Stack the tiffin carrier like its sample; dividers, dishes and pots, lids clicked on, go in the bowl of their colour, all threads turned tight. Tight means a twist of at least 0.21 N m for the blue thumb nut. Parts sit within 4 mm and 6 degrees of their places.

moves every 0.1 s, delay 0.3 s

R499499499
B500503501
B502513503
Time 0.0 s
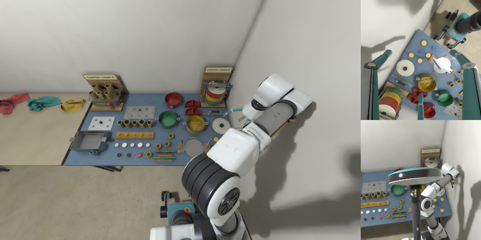C559 R576645325500600500400500493175t500404700i583548700m417548700e515573255 E496559

B504526505
B505539508
B506550510
B507559512
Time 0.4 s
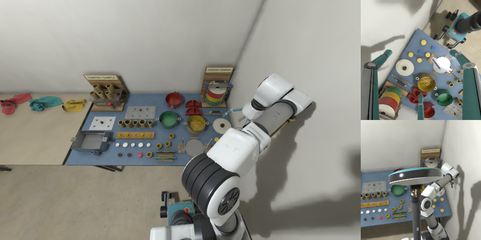C559 R574646325499600500400499493175t500404700i583548700m417548700e510573255 E496559

B508564513
B509566514
B509565514
B508563514
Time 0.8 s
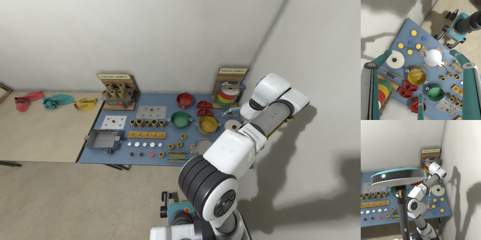C559 R573645325500600500400500493175t500404700i583548700m417548700e511573254 E496559

B507558513
R503499498 B507551511
B506542509
B504530507
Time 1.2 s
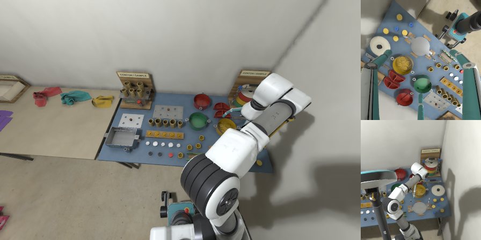C559 R576645325500600500400500493175t500404700i583548700m417548700e516573255 E496559

B502517504
hold
hold
hold
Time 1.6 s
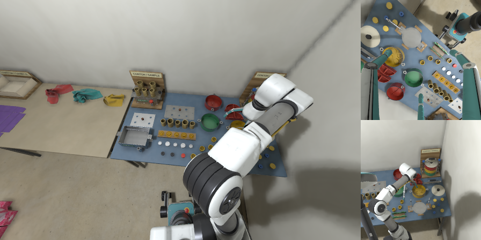C559 R578644325501600500400501493175t500404700i583548700m417548700e519573255 E496559

hold
hold
hold
hold
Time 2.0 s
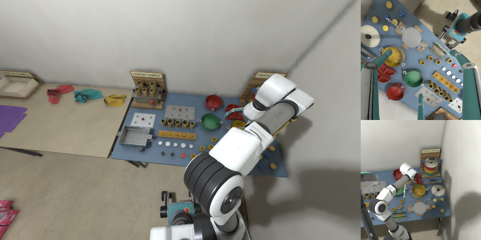C559 R577645325500600500400500493175t500404700i583548700m417548700e516573255 E496559

hold
hold
hold
R500499499t500502500i498499500m502499500
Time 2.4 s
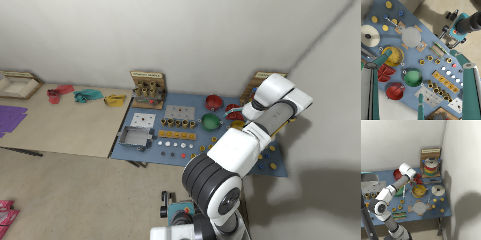C559 R576645325500600500400500493175t500404700i583548700m417548700e515573255 E496559

R502499500t500508500i493496500m507496500
Rt500512500i490494500m510494500
Rt500511500i490495500m510495500
Rt500511500i491495500m509495500
Rt500511500i491495500m509495500
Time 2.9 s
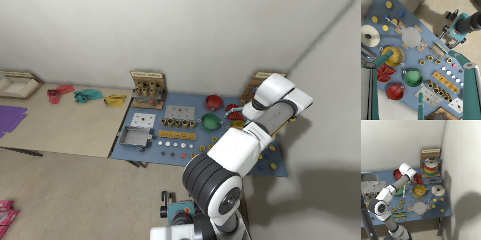C559 R577645325500600500400500493162t500413700i576544700m424544700e516573256 E496559

Rt500511500i491494500m509494500
Rt500511500i491494500m509494500
Rt500511500i491494500m509494500
R498498498t500511500i490495500m510495500
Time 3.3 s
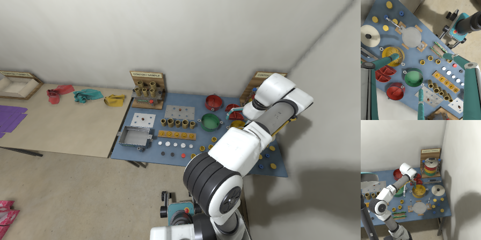C559 R577645325500600500400500493133t500428700i563537700m437537700e516573256 E496559

R497497498t500511500i490495500m510495500
Rt500511500i490495500m510495500
Rt500511500i490494500m510494500
Rt500512500i490494500m510494500
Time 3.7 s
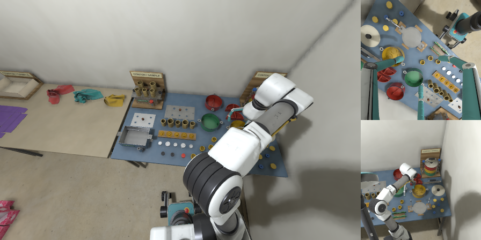C559 R577645325500600500400500493104t500443700i551529700m449529700e516573255 E496559

Rt500512500i490494500m510494500
Rt500512500i490494500m510494500
R499498498t500512500i489494500m511494500
R499496498t500513500i489494500m511494500
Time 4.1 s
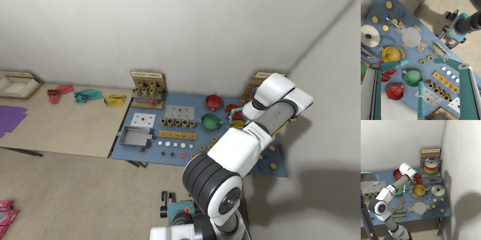C559 R576645325500600500400500493073t500459700i538522700m462522700e515573255 E496559

R499490497t500513500i489494500m511494500e501495501
R499483497501500500500t500506500i490494500m510494500e501489500
R499476496t500504500i495497500m505497500e502482500
R499471496t500504499i497498499m503498499e502479501
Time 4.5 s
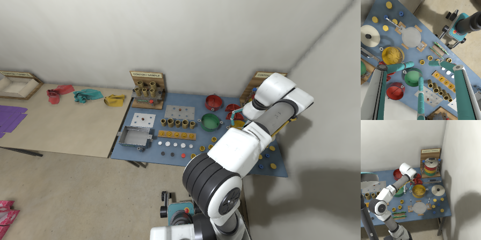C559 R576644325500600500400500493041t500476700i524514700m476514700e515573255 E496559

R499467497t500501500i499499500m501499500e503478502
R499466499e503479503
R499468499t500499500e503480503
R499473499e503480503
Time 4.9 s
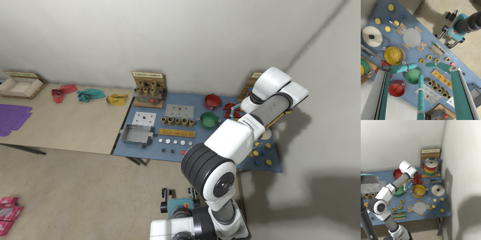C559 R576644335500600501400500493028t500481699i518511699m482511699e514575265 E496559

R499475499e502480503
R499474499e502479503
R499472499e502479503
R498473500e502479503
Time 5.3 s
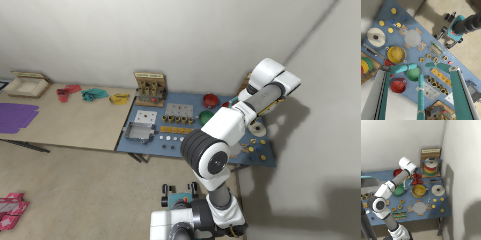C559 R575643345500600500400500493028t500480699i518510700m482510700e514577275 E496559

R498474500e503479503
R498474500e503479503
R499475499e503479503
R499475499e502479504
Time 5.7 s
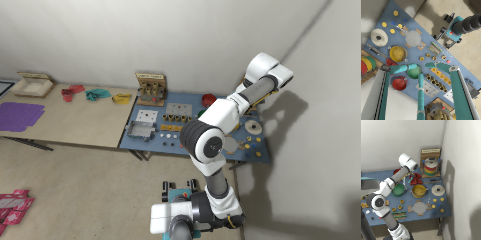C559 R574644354500600501400500493028t500480699i518510700m482510700e513579284 E496559

R499474499e502478504
R499472500e503478504
R499473500e503478504
R499474500e503478504
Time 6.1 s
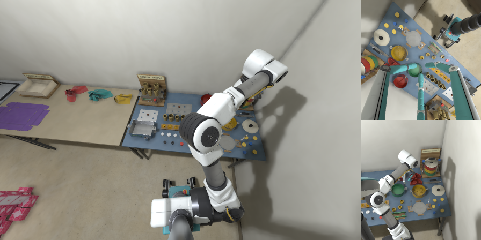C559 R574644361500600500400500493028t500480699i518510700m482510700e513581291 E496559

R499475500e503478504
R498476499e502478504
R498481499e502479504
R498487499e502485504
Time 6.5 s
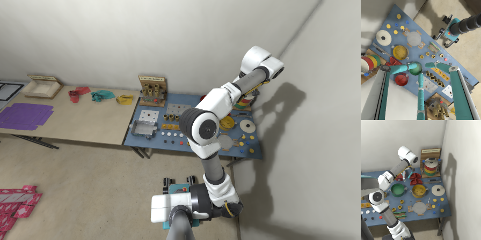C559 R573645366500600500400500493028t500480699i518510700m482510700e512582296 E496559

R499494499
R499498499499500500500
hold
hold
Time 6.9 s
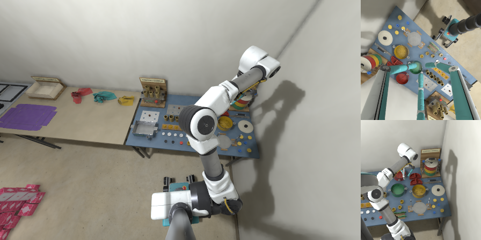C559 R573647369500600500400500493028t500480699i518510700m482510700e512583300 E496559

hold
R506497504502501498500e510495500
R514496511504503497500e517492500
R528495523507505494500e522494506
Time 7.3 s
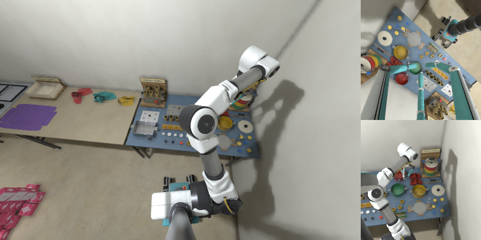C559 R573647369500600499400499493028t500480699i518510700m482510700e512583300 E496559

R539494532509507491500e521502515
R550493544512508484500e518510523
R558492552513509478500
R561490558514509472500
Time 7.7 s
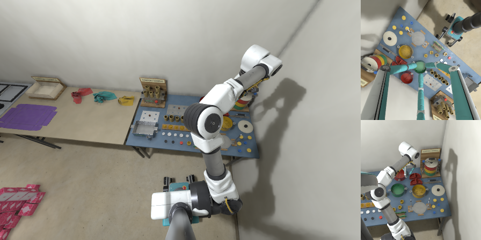C559 R581646376505600506400506498028t500480699i518510700m482510700e518582302 E496559

R561488560514508468500
R557488561513506464500
R553487560512505462500e497543537
R548487558510503459500e495548536
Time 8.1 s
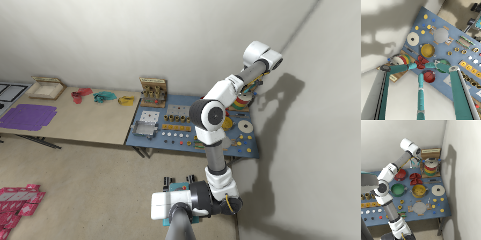C559 R604643396534592518406533511028t500480699i518510700m482510700e521589312 E496559

R544487555509501458500e495554536
R537489552507498456500
R531489549505496455500
R523489545503494454500
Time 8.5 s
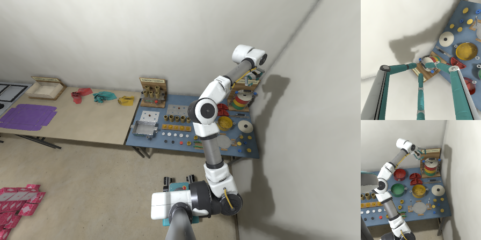C559 R625638417571565525430568521028t500480699i518510700m482510700e520604324 E496559

R517489540501492454500
R509490535499490454500
R503491531496489455500
R496491527494488455500
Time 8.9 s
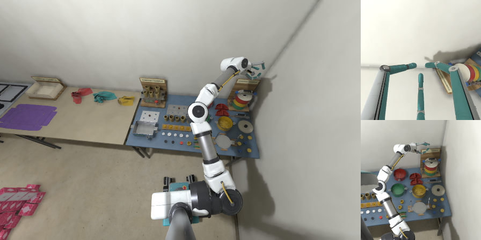C559 R636631433593521532472594521028t500480699i518510700m482510700e518628334 E496559

R492492524491489456500
R486492519489489456500
R481493516488490457500
R475494512487490457500
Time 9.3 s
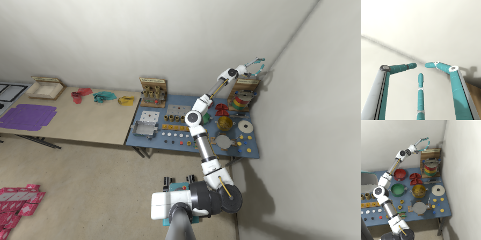C559 R637626445587476544520597514028t500480699i518510700m482510700e520656339 E496559

R471495509486491457500
R466496507486493456500
R463497505486494456500
R459500503486494456500
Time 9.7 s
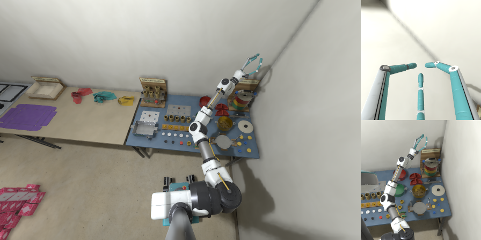C559 R629622451561447559562578505028t500480699i518510700m482510700e532686337 E496559

R456502501486494456500
R453504499486493456500
R451507499486493457500
R449510498486493458500
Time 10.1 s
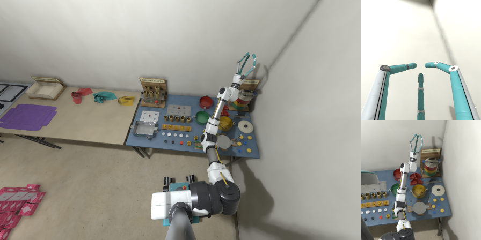C559 R613621454527436572592538500028t500480699i518510700m482510700e556707328 E496559

R448513498487492459500
R448516497487492461500
R449520495487491463500
R450523492487491467500
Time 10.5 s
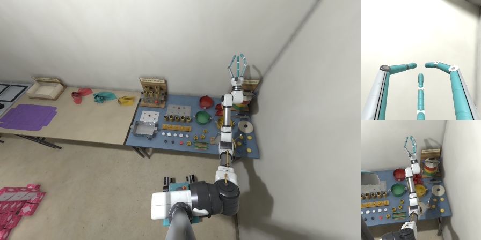C559 R594626455491445583599491505028t500480699i518510700m482510700e587710316 E496559

R451526490487491470500
R453530486487491474500
R455532483487491477500
R457535479486491480500
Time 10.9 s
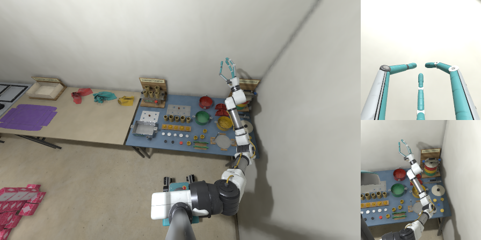C559 R575636455465467588587454518028t500480699i518510700m482510700e611695307 E496559

R459537476486491482500
R461540473485492485500
R463542470484493486500
R464544466482494487500e516449487
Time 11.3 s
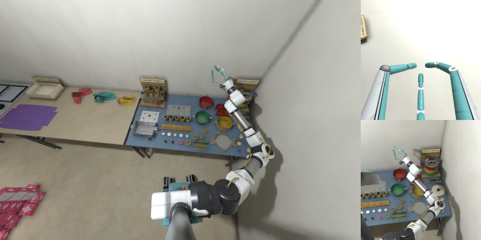C559 R560650449451491587571439534028t500480699i518510700m482510700e623678301 E496559

R467544463481495487500
R470546459479496487500
R473548455478496486500
R475548450476496485500
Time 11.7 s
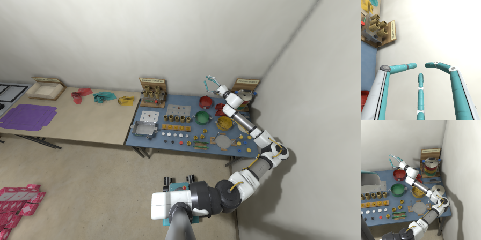C559 R548666438446516583559437550028t500480699i518510700m482510700e629663297 E496559

R478547445476496483500
R481545440475496481500
R485544436474495480500
R489543433473494478500e498482502
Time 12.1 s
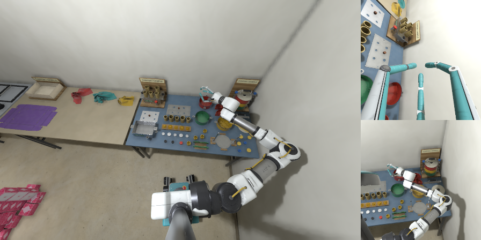C559 R540685422448545573547444568028t500480699i518510700m482510700e631653294 E496559

R492542429473493477500
R495541425473491476500
R498539422473490475500
R501537421474489475500e489487515
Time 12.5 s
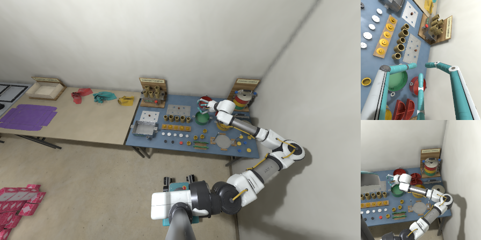C559 R537702398459575552529457585028t500480699i518510700m482510700e630648295 E496559

R503534423475488475500e486485518
R504529431478488477500
R504524442481489480500
R504517457485492485500
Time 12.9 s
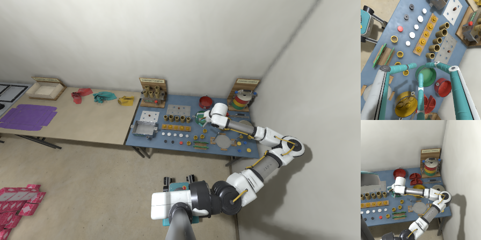C559 R539717370480595522509479597028t500480699i518510700m482510700e627643300 E496559

R502511470490494490500
R501505483494497494500
hold
hold
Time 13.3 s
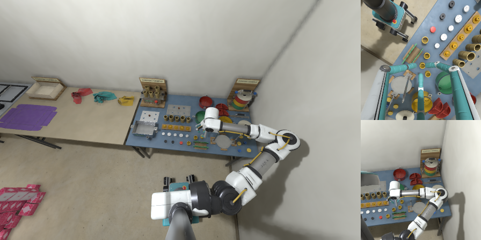C559 R543724352498600502495498600028t500480699i518510700m482510700e623641305 E496559

R499499499
hold
R499500498
R500507497
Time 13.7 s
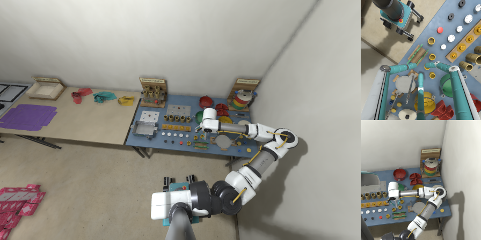C559 R543725350500600500494500600028t500480699i518510700m482510700e622640306 E496559

R503516495500501500500
R506529492500502500500
R509539489500503500500
R510548487501504500500e512522489
R511552486501504500500e511522490
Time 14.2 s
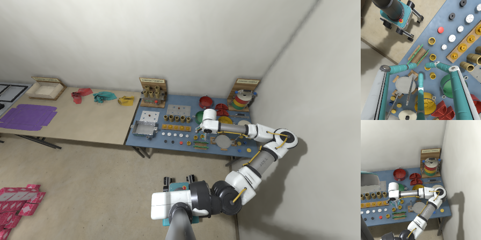C559 R544728349500600500495500600028t500480699i518510700m482510700e623643306 E496559

R511551486501504501500
R510547487500503501500
R508536490500503500500
R505525493
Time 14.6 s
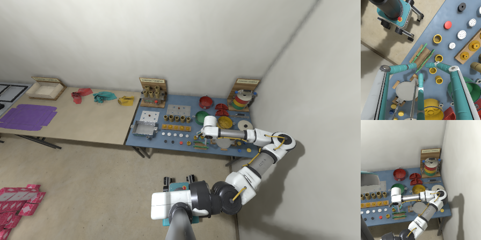C559 R547745345500600500499500600028t500480699i518510700m482510700e626650303 E496559

R502513496
hold
hold
R499499499
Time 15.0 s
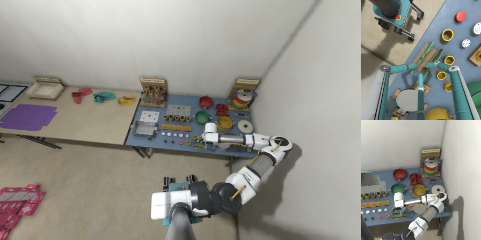C559 R550757342500600499502501600028t500480699i518510700m482510700e627655302 E496559

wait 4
R499499499
hold
hold
R499503498501503500500
R499508498501505500500
R499516498500507500500
R499520498500506500500
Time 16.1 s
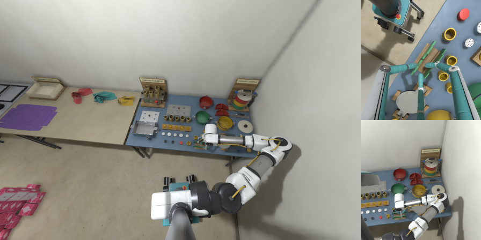C559 R550758342500600500502500600028t500480699i518510700m482510700e627656302 E496559

R500522499
R500519498e499506501
R499512499
hold
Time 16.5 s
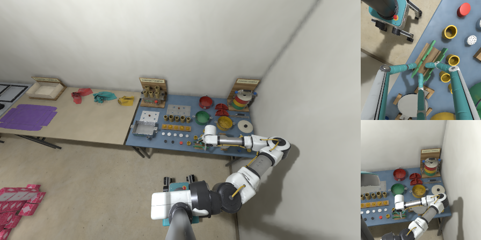C559 R550764342500600500510500600028t500480699i518510700m482510700e626659303 E496559

hold
hold
hold
Rt500505500i495497500m505497500
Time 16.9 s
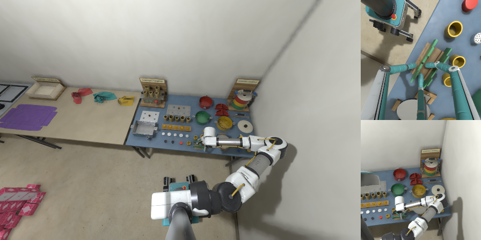C559 R551769342500600500510500599028t500480699i518510700m482510700e625660304 E496559

hold
Rt500505500i495497500m505497500
Rt500505500i495497500m505497500
Rt500505500i495497500m505497500
Rt500505500i495497500m505497500
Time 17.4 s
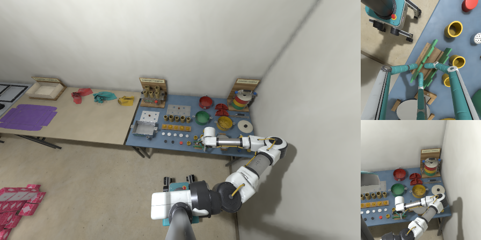C559 R550769342500600500510500599018t500484699i513508700m486508700e625660304 E496559

Rt500499500i495497500m505497500
Rt500499500i499499500m506497500
Rt500502499i498499499m502498499
Rt500510497i490494495m509494495
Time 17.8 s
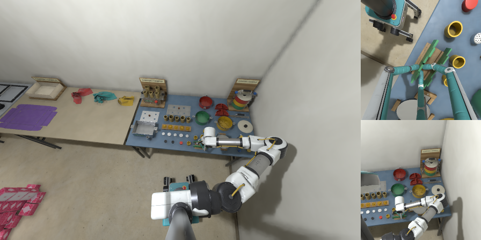C559 R550769342500600500510500599008t500489700i508505700m492505700e625660304 E496559

Rt500517494i481489491m517489491
Rt500521492i477486488m523486487
R499494499
R499486499i478486488m522486488
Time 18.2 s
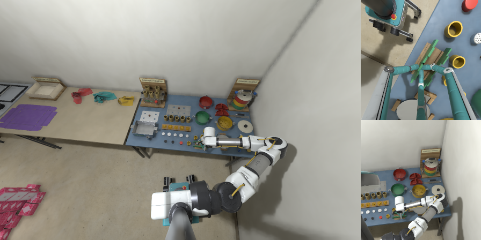C559 R551769342500600500510500599003t500489699i505504699m495503699e625660304 E496559

R500475503
R500466510
R501458519
R502454529
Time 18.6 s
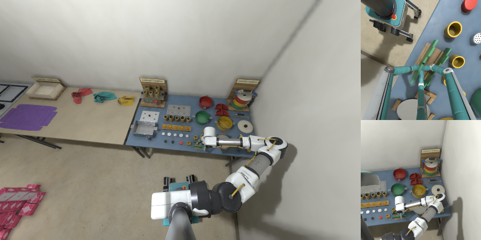C559 R551766342500600500510500599001t500490699i504503699m496503699e626658303 E496559

R504457540500500501500e496480506
R506468550e490483512
R506481558e485487519
R506491562
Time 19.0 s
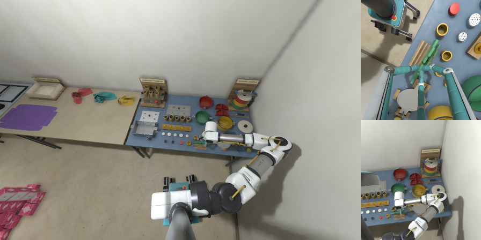C559 R551753349500600500510500599001t500490699i504503699m496503699e626653303 E496559

R506496563501501500500
R507498563
R507499563501501501500e474501527
R507499564e470501529
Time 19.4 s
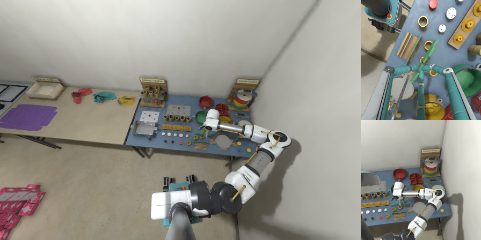C559 R554746369499600500510500599001t500490699i504503699m496503699e619649311 E496559

R507499564501500501500
R507500563
R507504560
R506512555
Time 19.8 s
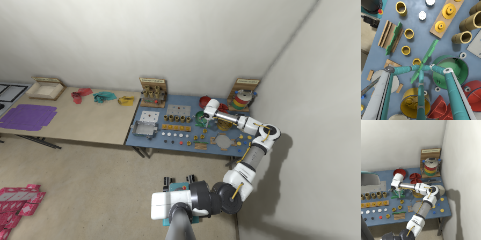C559 R556746391497600500511500599001t500490699i504503699m496503699e609649321 E496559

R505518545501500500500e461517524
R503518533
R502513520
hold
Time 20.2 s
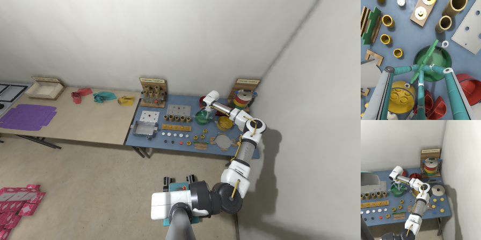C559 R559748411497600500511501599001t500490699i504503699m496503699e596654330 E496559

hold
hold
R500498498501500500500
hold
